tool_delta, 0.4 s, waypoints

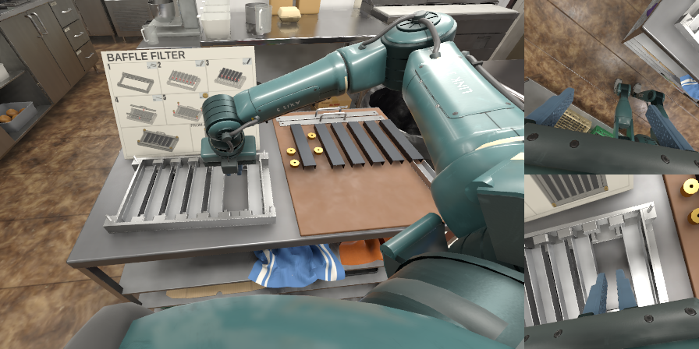R -71 414 414, -2 94 34, 100 0 7, 15. L -394 253 47, -1 100 0, 87 1 50, 110. Base. Head -30 46. Camera 492, 0 72 69, 100 0 0

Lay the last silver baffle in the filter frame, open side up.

R497646497501500499500 L500501500500500500500 B500500500
